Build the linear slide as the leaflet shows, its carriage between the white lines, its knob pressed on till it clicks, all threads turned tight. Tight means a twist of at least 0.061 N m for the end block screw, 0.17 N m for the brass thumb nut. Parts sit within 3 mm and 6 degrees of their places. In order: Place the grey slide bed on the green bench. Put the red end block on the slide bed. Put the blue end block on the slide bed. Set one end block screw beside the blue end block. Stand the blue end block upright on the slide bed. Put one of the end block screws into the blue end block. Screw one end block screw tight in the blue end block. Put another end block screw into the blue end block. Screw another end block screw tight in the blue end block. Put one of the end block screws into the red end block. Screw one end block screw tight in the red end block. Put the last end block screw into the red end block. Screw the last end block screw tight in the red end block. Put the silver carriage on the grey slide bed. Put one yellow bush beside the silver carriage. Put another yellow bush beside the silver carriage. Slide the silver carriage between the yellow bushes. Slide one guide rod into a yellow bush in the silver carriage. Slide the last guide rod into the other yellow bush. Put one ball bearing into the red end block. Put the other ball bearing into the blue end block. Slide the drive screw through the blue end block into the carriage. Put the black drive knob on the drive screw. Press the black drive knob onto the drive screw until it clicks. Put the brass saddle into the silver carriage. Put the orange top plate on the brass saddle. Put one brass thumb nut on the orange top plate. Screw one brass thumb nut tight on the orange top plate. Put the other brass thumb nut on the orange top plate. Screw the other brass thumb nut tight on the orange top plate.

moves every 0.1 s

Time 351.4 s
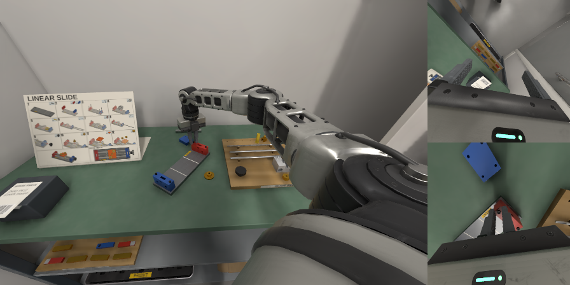C536 R477598387500600500582500557015e535536343 L389539253500600500427500431110e399491182 E457536

R500500500500445500500
R500500500500445500500
R500500500500445500500
R500500500500445500500
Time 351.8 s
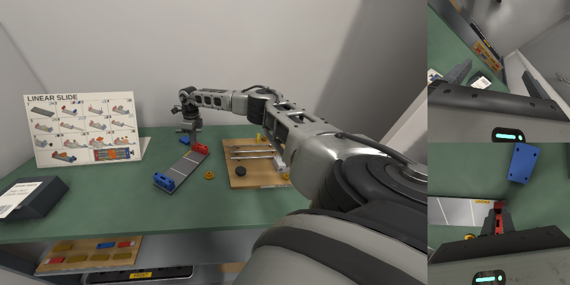C536 R477598387500600500514500599015e535537343 L389539253500600500427500431110e399491182 E457536

R500500500500445500500
R500500500500444500500
R500500500500444500500
R500500500500445500500
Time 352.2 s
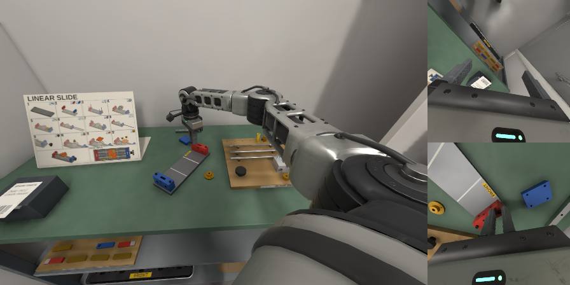C536 R477598387500600500435500576015e535537343 L389539253500600500427500431110e399491182 E457536

R500500500500449500485e500497500
R500500500500468500500
R500500500500489500500
hold
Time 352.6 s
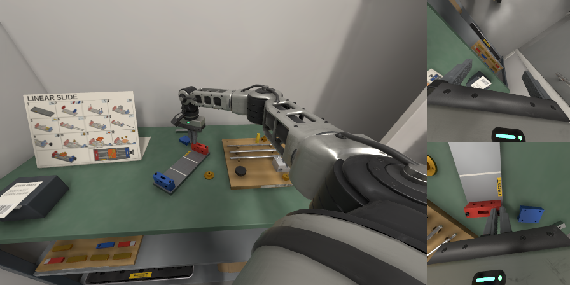C536 R477598387500600500407500537007e534536343 L389539253500600500427500431110e399491182 E457536

R500500500500504500500
R500500500500523500500
R500500500500544500500
R500500500500553500500
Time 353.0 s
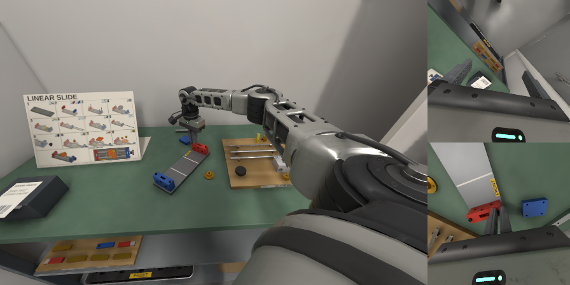C536 R477598387500600500425500566007e534536343 L389539253500600500427500431110e399491182 E457536

R500500500500555500500
R500500500500555500500
R500500500500555500500
R500500500500555500500
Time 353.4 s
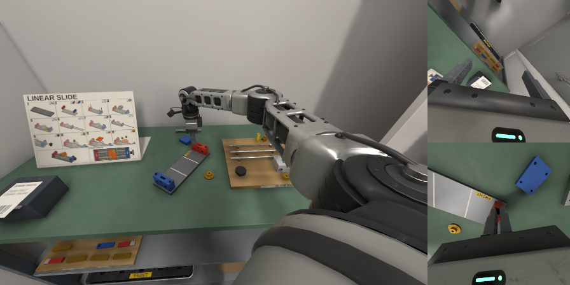C536 R477598387500600500498500600007e535536343 L389539253500600500427500431110e399491182 E457536

R500500500500555500500
R500500500500556500500e500497500
R500500500500556500500
R500500500500555500500
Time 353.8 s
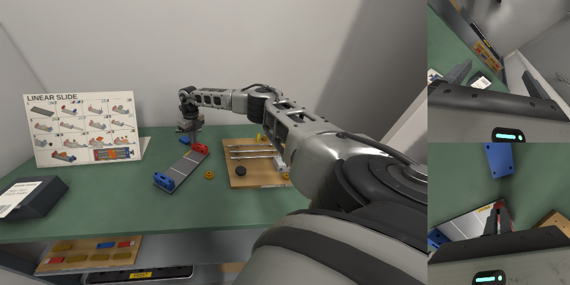C536 R477598387500600500573500568007e534536343 L389538253500600500427500431110e399491182 E457536

R500500500500555500500
R500500499500555500500
R500500499500555500500
R500500499499555500500
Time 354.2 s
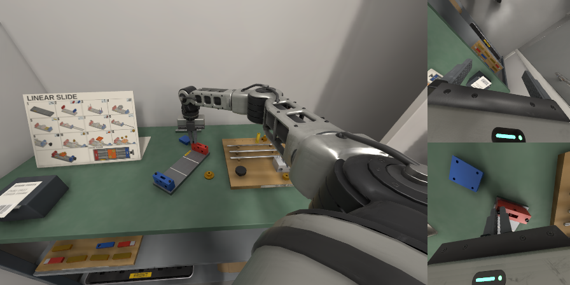C536 R477598387500600501600500492007e535536343 L389538253500600500427500431110e399490182 E457536

R500500499499555501500
R500500500500555500500
R500500500500555500500e500496500
R500499500500555500500
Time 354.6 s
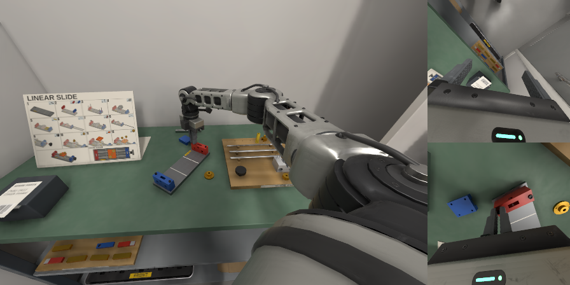C536 R477598387500600500561500421007e535535343 L389538253500600500427500431110e399490182 E457536

R499499500500555500500
R499499500500556500500
R499499500500552500500
R500499500500532501500
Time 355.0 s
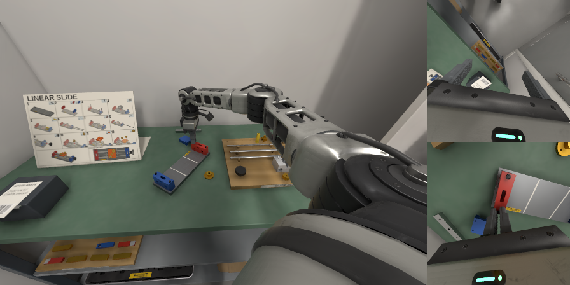C536 R477598387500600500484500401007e534535343 L389538253500600500427500431110e399491182 E457536

R500499500500511501500
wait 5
R499498500
hold
hold
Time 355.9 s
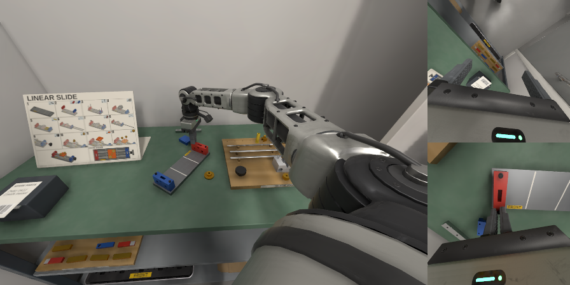C536 R477598386500600500475500403007e535535343 L389538253500600500427500431110e399490182 E457536

R499498500500500500510
R499498500500500500508
hold
R501501500
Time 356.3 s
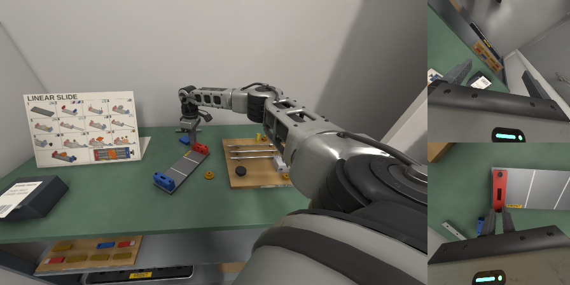C536 R477597387500600500475500403015e534535343 L389538253500600500427500431110e399491182 E457536

R501501500500488500500
R501501500500466500500
R501500500500450500500
R500500500500445500500
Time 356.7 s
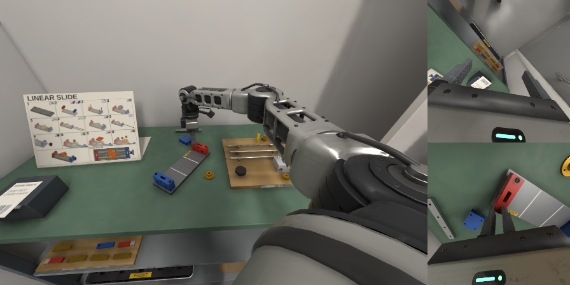C536 R477597387499600500529500404015e535535343 L389538253500600500427500431110e399491182 E457536

R500501500500445500500
R500501500500445500500
R500500500501445500500
R500500500501445500500
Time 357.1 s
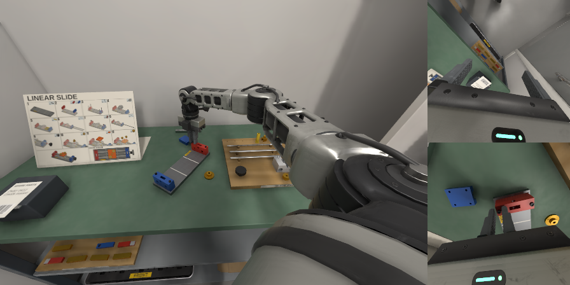C536 R477598387499600500590501457015e535536343 L389538253500600500427500431110e399491182 E457536

R500500500500445500500
R500500500500444500500
R500500499500444500500
R500500500500445500500
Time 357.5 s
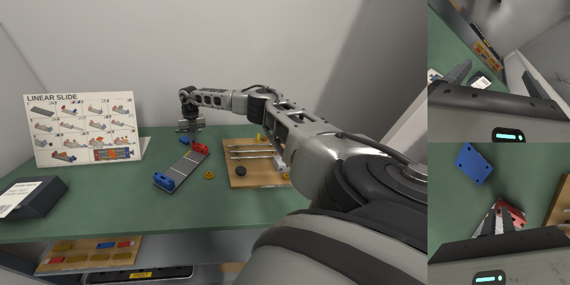C536 R477598386500600500592500538015e534536343 L389538253500600500427500431110e399491182 E457536

R500499500501445500500e500495501
R500500500501445500500
R500500500500445500500
R500500500500445500500
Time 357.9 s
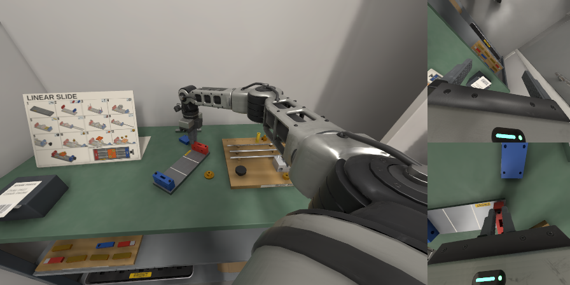C536 R477597387500600500534500594015e534535343 L389538253500600500427500431110e399490182 E457536

R500500500500445500500
R501500500500445500500
R500500500500445500500
R500500500500445500500
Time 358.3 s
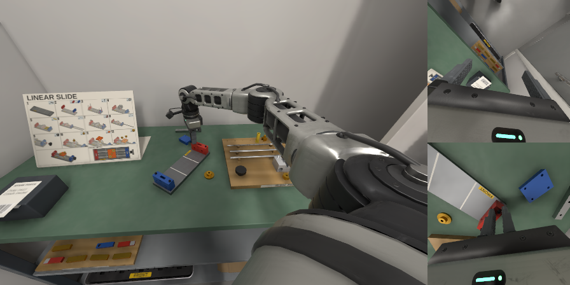C536 R477597387500600500453500588015e535535343 L389538253500600500427500431110e399490182 E457536

R500500500500445500500
R500500500500445500500
R500500500500457500485
R500500500500479500500
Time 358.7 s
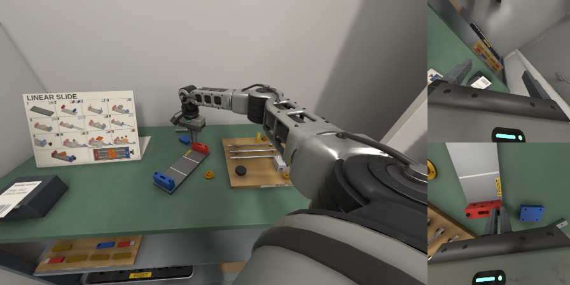C536 R477597387500600500408500538007e535536343 L389538253500600500427500431110e399490182 E457536

hold
hold
R500500500500513500500
R500500500500535500500
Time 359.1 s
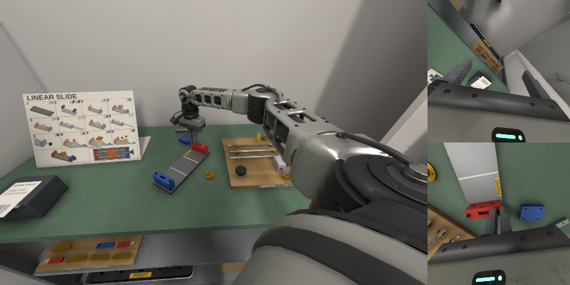C536 R477597387500600500413500550007e535536343 L389538253500600500427500431110e399490182 E457536

R500500500500550500500
R500500500500554500500
R500500500500555500500
R500500500500555500500e500496500
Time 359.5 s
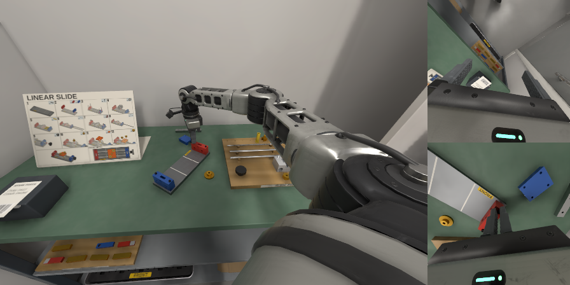C536 R477597387500600500477500597007e535536343 L389538253500600500427500431110e399490182 E457536

R500500500500555500500
R500500500499555500500
R500500500499555500500
R500500500500555500500
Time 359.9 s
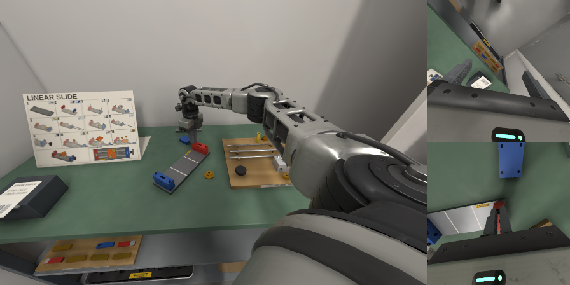C536 R477597387500600500557500582007e534535343 L389538253500600500427500431110e399490182 E457536

R500500500500555500500
R500500500500555500500
R500500500500556500500
R500500500500556500500
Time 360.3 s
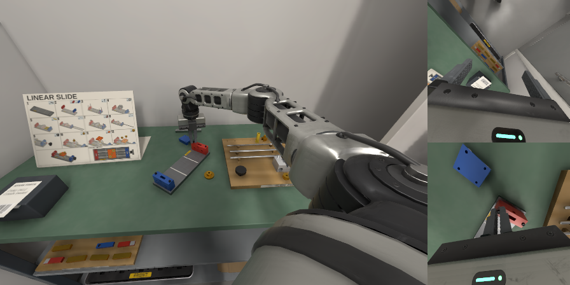C536 R477597387500600500599500513007e535535343 L389538253500600500427500431110e399490182 E457536

R500500500500555500500
R500500500500555500500
R500500500500555500500
R500500500499555500500e499495500
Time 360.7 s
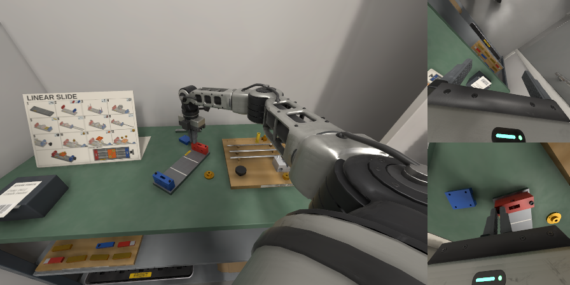C536 R477597387500600500576500435007e535536343 L389538253500600500427500431110e399490182 E457536

R499500500499555500500
R499500500500555500500
R499500500500555500500
R499500500500555500500
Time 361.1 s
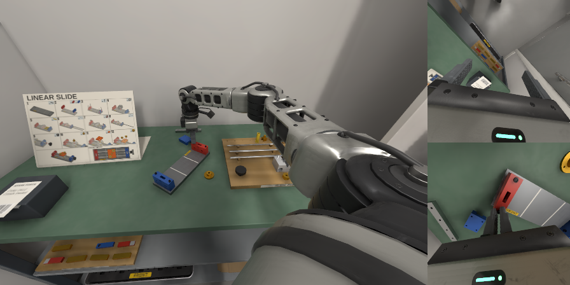C536 R477597387500600500503500400007e534534343 L389538253500600500427500431110e399490182 E457536

R499500500500543500500
R499500500500521500500
hold
hold
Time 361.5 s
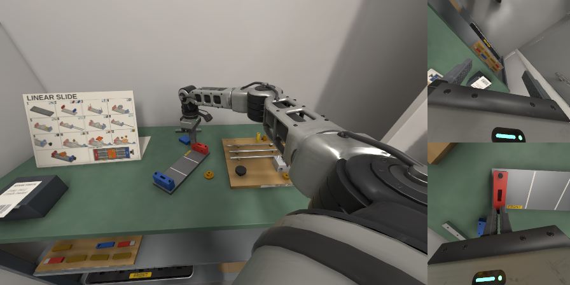C536 R477597387500600500475500403007e534534343 L389538253500600500427500431110e399490182 E457536

R499500500500500500510
R499500500500500500508
hold
hold
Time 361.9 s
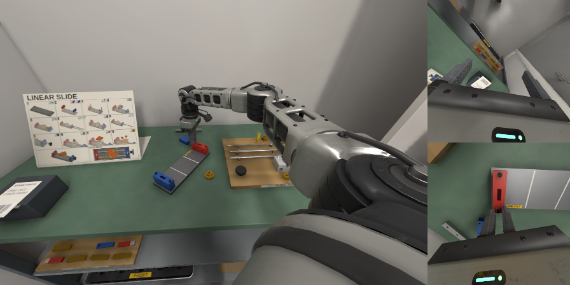C536 R477597387500600500474500403015e534534343 L389538253500600500427500431110e399490182 E457536

R501500500500496500500
R501500500500476500500
R500500500500456500500
R500500500500447500500
